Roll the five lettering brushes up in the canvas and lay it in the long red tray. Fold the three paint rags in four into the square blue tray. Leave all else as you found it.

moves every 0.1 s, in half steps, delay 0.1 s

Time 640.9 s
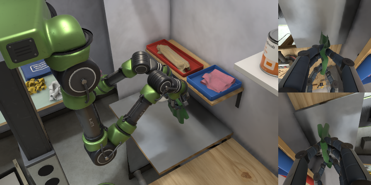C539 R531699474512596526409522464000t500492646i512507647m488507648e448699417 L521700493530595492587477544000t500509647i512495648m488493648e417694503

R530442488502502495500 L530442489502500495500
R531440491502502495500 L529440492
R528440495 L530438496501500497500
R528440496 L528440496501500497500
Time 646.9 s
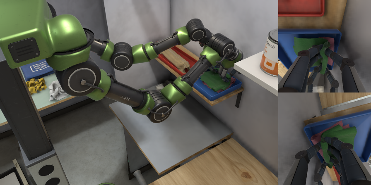C539 R585683497503598521407510464000t500491645i512508647m488507647e500673444 L575683515520597487588488545000t500510645i512494647m488492647e465657511

R493500498t500486500i500513500m500514499 L494500500t500513499i500484499m500486499
Rt500485500i500514500m500515500 Lt500514501i500484500m500485500
Rt500492500i500507500m500508500 Lt500508501i500491501m500492501
Rt500498500m500503500 Lt500506501
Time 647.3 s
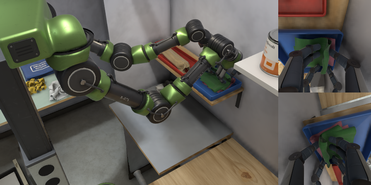C539 R584683496503598521407510464027t500477645i512521646m488521646e500674444 L575683515520597487588488545024t500520645i512479646m488479646e465657511

Li500500501
Lt500504501i500501500
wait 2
Lt500504500
R498492501 L499490503
R498482501 L499480504499500498500
R496468501501500497500 L499464504
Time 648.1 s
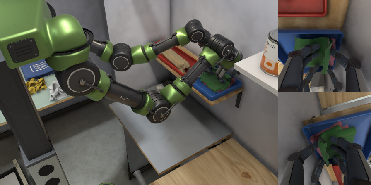C539 R585683496503598521407510464027t500478645i512521646m488521646e500673444 L575683515520597488588487545027t500523646i512479647m488478647e465657511

R496456501502500495500 L498450505501500496500t500503500
R492446501504500492500 L494440506502502493500
R487442498506500492500 L487438505503502490500
R479444495505500490500 L480440503503502490500
